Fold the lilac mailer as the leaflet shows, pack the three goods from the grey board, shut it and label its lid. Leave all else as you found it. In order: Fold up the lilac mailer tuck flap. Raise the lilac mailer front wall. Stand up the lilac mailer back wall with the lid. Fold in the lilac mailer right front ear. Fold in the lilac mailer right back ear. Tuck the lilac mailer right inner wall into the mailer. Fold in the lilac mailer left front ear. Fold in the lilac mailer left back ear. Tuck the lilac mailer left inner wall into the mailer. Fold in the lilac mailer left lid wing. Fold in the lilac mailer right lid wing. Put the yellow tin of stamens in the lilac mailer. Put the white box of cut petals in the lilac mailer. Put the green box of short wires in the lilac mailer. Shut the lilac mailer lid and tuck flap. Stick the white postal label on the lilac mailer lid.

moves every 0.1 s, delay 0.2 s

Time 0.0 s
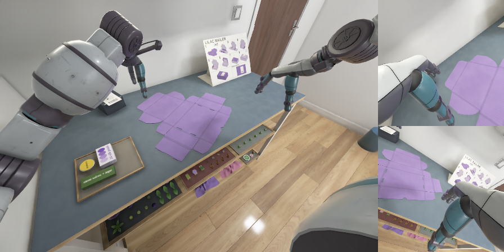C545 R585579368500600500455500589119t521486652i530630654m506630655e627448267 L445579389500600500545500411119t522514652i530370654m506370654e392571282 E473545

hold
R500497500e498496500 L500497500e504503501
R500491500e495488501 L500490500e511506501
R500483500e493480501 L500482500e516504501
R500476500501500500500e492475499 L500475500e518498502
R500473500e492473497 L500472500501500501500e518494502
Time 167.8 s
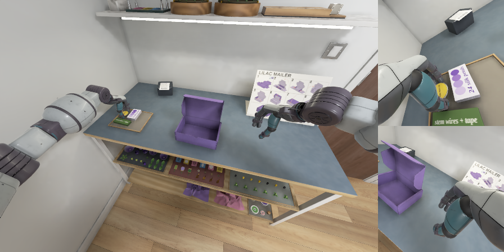C545 R578610354479598501504500600050t521523653i530593655m506593655e667552242 L389651433500600500496500400050t521479654i530409655m505410655e369588295 E500545

Lt501480496m501506498
Lt501479497i500511498m500506499
Lt501480497
hold
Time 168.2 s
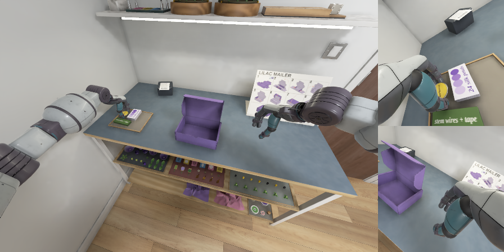C545 R578610354480598501504500600050t521523653i530593655m506593655e667552242 L389651433500600500496500400046t521477653i530412654m506411654e369588295 E500545

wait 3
L500496501
L500487501
L500471501
L502459498
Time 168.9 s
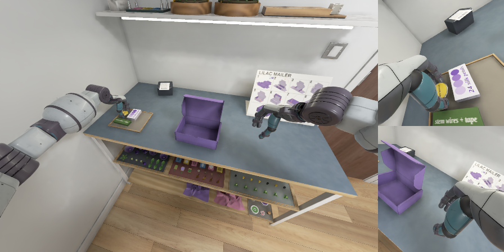C545 R578610354480598501504500600050t521523653i530593655m506593655e667552242 L389650432500600500496500400045t521477653i530412655m505411655e369587294 E500545

L510456492500501500500e487483496
L520462485499502500500
L530475478499503500500
L538487472499504500500
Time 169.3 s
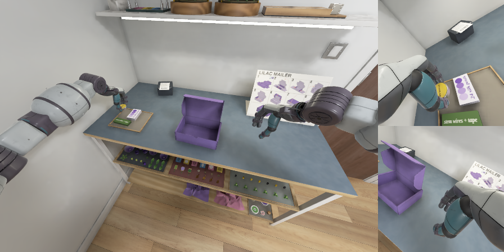C545 R578610354479598501504500600050t521523653i530593655m506593655e667552242 L393631429500600500494500400045t521477653i530412655m505411655e363581293 E500545

L541495469499505500500
L542495469500505499500m501507498
L543497469499505499500e493501491
L543498469499505499500
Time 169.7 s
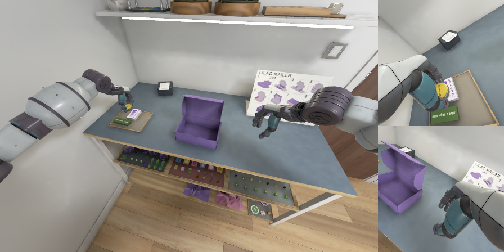C545 R578610354479598501504500600050t521523653i530593655m506593655e667552242 L408627418499600501489501401045t521477653i530412655m505411655e360581288 E500545

L543498470499505500500
L542499469499505500500
L542500469499505499500
L542500469499505499500
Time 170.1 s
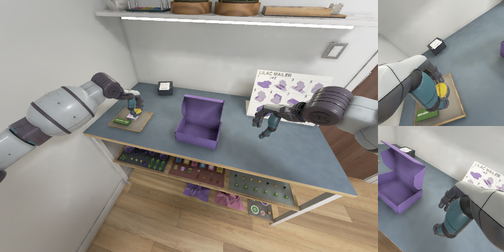C545 R578610354479598501504500600050t521523653i530593655m506593655e667552242 L426626405499600501482501402045t521477653i530412655m506411655e357582284 E500545

L543501469499505500500e503504501
L543503469499505500500e505505503
L543503471499504500500e508508505
L545504473499503500500e512511508
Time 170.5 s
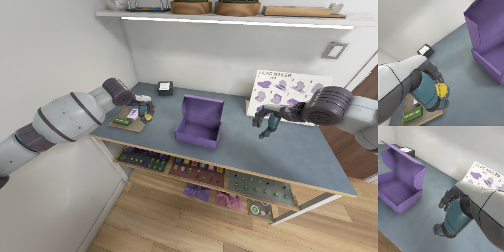C545 R578610354480598501504500600050t521523653i530593655m506593655e667552242 L447626389499600501474501403045t521477653i530412655m506411655e358586284 E500545

L547502478499502499500e517511513
L548502481499502499500
L549502483
L550502484
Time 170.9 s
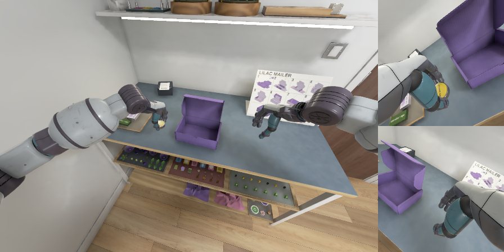C545 R578610354480598500504500600050t521523653i530593655m506593655e667552242 L467627379500600500471500404045t521477653i530412655m506411655e365591288 E500545

L551501485
L550501485e533511521
L550502485e534509521
L550501485e536510520
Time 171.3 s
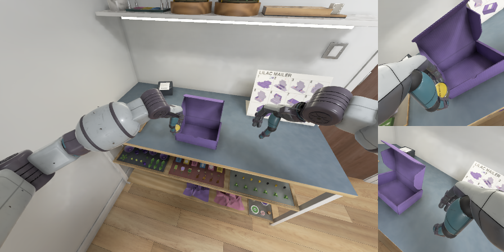C545 R578610354480598500504500600050t521523653i530593655m506593655e667552242 L486628373500600500470500405045t521477653i530412655m506411655e375596295 E500545

L550502484e539512519
L548501486e539510517
L539501488e533508513
L528500491e524505509
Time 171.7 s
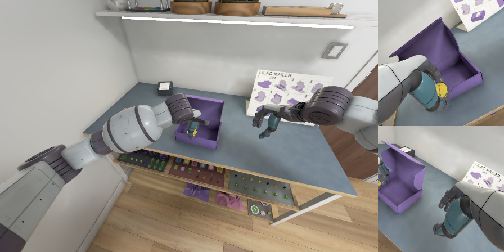C545 R578610354480598500504500600050t521523653i530593655m506593655e667552242 L510628365500600500470500405045t521477653i530412655m506411655e395601305 E500545

L514501495
hold
hold
hold
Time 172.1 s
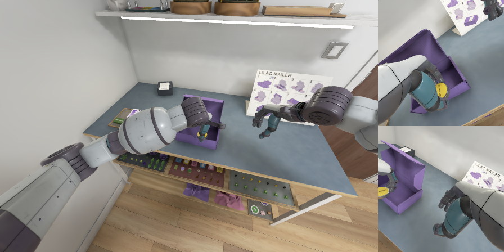C545 R578610354480598501504500600050t521523653i530593655m506593655e667552242 L517628363500600500470500405045t521477653i530412655m506411655e401603307 E500545

hold
hold
L505502509
L511505519
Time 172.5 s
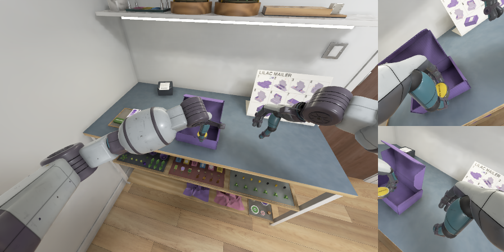C545 R578610354480598501504500600050t521523653i530593655m506593655e667552242 L517628363500600500470500405045t521477653i530412655m506411655e401603307 E500545

L518508529
L520513535
L516525530e519502506
L509537520501500500500e511508498
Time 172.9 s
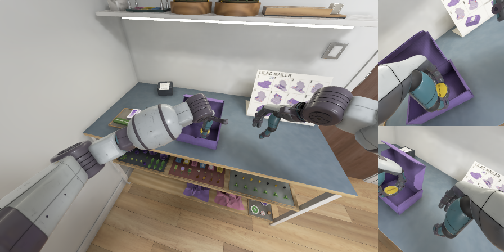C545 R578610354480598501504500600050t521523653i530593655m506593655e667552242 L524632374500600499470499405045t521477653i530412655m506411655e410603311 E500545

L503540510e505514492
L501536503e501515490
L500525500e499510492
L500514499t502486498i499508499m500506498
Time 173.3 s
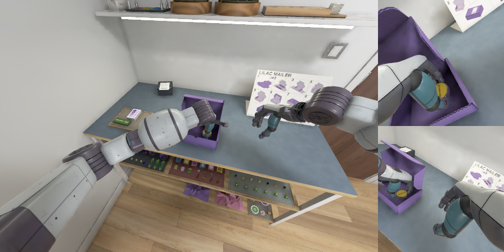C545 R578610354480598500504500600050t521523653i530593655m506593655e667552242 L527646380499600499470499405045t521477653i530412655m506411655e413606310 E500545

L500505499t501495499i500503499m500502499
Lt500501500i500499500m500499500
hold
Lt499500500i500499500m500499500
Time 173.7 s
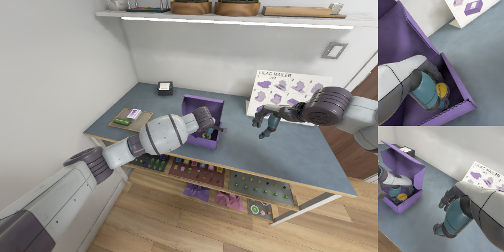C545 R578610354480598501504500600050t521523653i530593655m506593655e667552242 L527652380500600500470500405047t522478653i530411655m506410655e413609308 E500545

Lt499500500i500499500m500499500
Lt500502500i500497500m500497500
Lt500504500i500496500m500495500
Lm500496500
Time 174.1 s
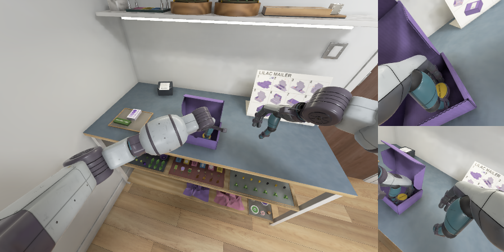C545 R578610354480598501504500600050t521523653i530593655m506593655e667552242 L527652380500600500470500405050t521479653i530409655m506408655e413609308 E500545

Lt500501500i500497500
Lt500498500
hold
Lt500498500
hold
Lt500499500
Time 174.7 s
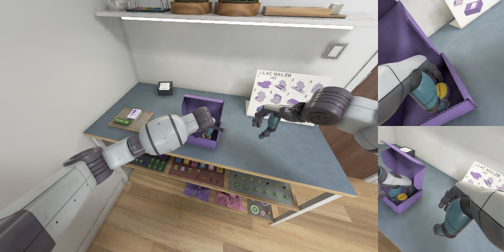C545 R578610354480598501504500600050t521523653i530593655m506593655e667552242 L527652380500600500470500405055t521480653i530405655m506404655e413609308 E500545

hold
hold
hold
L499500500
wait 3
L500489500
L500475500
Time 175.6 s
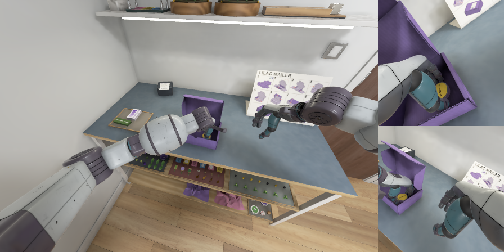C545 R578610354480598501504500600050t521523653i530593655m506593655e667552242 L526651380500600500470500405055t521480653i530405655m506404655e413609308 E500545

L500461498
L498455492e496483511
L490462479e485487504
L480475466e476494495
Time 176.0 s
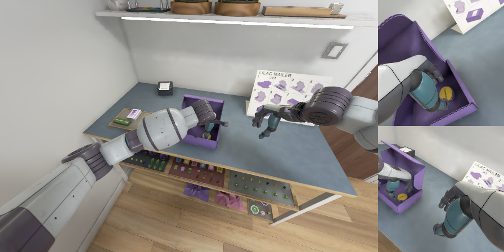C545 R578610354479598501504500600050t521523653i530593655m506593655e667552242 L526637378500600500470500405055t521480653i530405655m506404655e412604311 E500545

L469486466e467499487
L461491475e463498484
L455496493e460494483
L451499508e459490483
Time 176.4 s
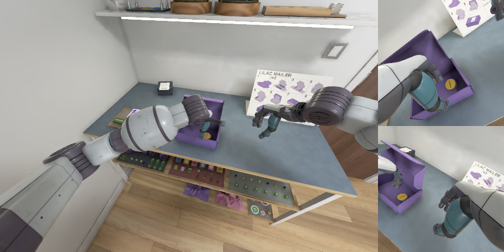C545 R578610354479598501504500600050t521523653i530593655m506593655e667552242 L516629367500600501470501405055t521479653i530404655m506404655e403602308 E500545

L448500515e460488482
L448500516e462488480
L448499516e464487480
L448498516e465486480
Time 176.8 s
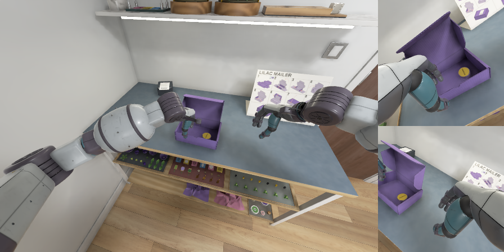C545 R578610354479598501504500600050t521523653i530593655m506593655e667552241 L492628370500600500470500405055t521479653i530404655m506404655e381598298 E500545

L449499515e467486479
L449498516e470486479
L448499516e472486479
L450499516500498500500t500501500i500499500m500499500e475487481
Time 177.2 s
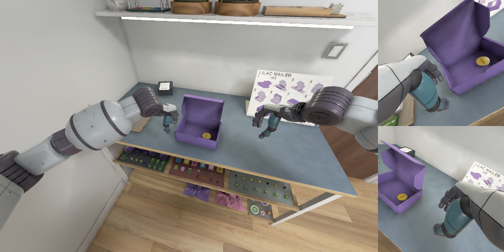C545 R578610354479598501504500600050t521523653i530593655m506593655e667552242 L470627378500600500470500405055t521479653i530404655m506404655e367592290 E500545

L461497516500492500500t500502500i500498500m500498500
L473496516500485500500t500501500i500499500m500499500
L480496516500481500500t500504500i499496500m500496500
L481497516500481501500t500501500i499499500m500499500
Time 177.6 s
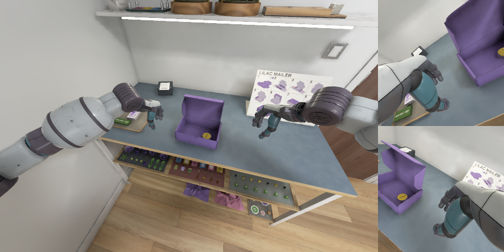C545 R578610354480598501504500600050t521523653i530593655m506593655e668552242 L454626384500600500478500403057t521480653i530403655m506403655e361588285 E500545

L480497516500481501500t500504500i500496500m500496500
L479497516501481501500t500501500i500499500m500500499
L479497516501481501500t500505500i500496500m500496500
L479498516500481501500m500497500e507499509
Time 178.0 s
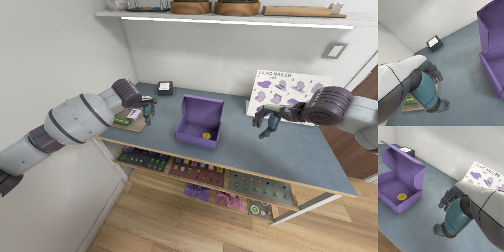C545 R578610354480598501504500600050t521523653i530593655m506593655e667552242 L445625391501600499506499400062t521483653i530400655m506400655e362589286 E500545

L480498516500481501500e508498510
L480499516500481501500e510500510
L480500516500481501500e511501510
L480500516501481501500e511501511
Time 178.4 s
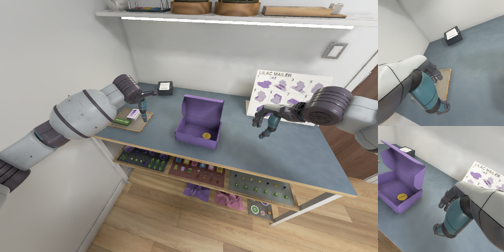C545 R578610354480598501504500600050t521523653i530593655m506593655e667552242 L434624399501600499537499407069t521487653i530397655m506397655e366589291 E500545

L480500516501481501500
L479500516500481501500
L480499516500481501500
L480500516500481501500
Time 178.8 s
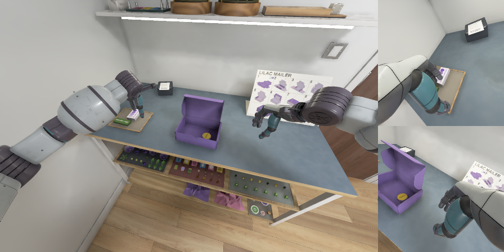C545 R578610354480598501504500600050t521523653i530593655m506593655e667552242 L425624406501600500562499421069t521487653i530397655m506397655e371589295 E500545

L480501516500481501500
L479501516500481501500
L480502517501481501500e516496515
L480503517501481501500e516495516
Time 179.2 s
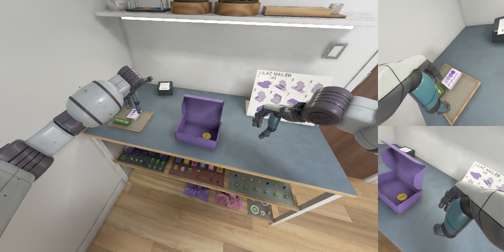C545 R578610354480598501504500600050t521523653i530593655m506593655e667552242 L416624413501600499581499442069t521487653i530397655m506397655e377589301 E500545

L480503516500481501500e518495516
L480503515500481501500
L484502513501485501500
L489502509500489501500
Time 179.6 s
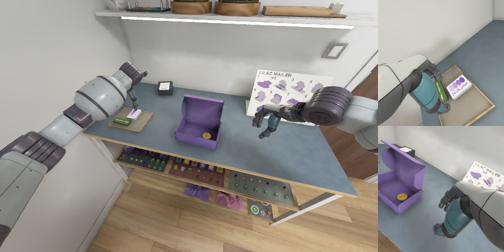C545 R578610354480598501504500600050t521523653i530593655m506593655e667552242 L407625420501600500594499467069t521487653i530397655m506397655e384587307 E500545

L494501505500494501500
hold
hold
hold
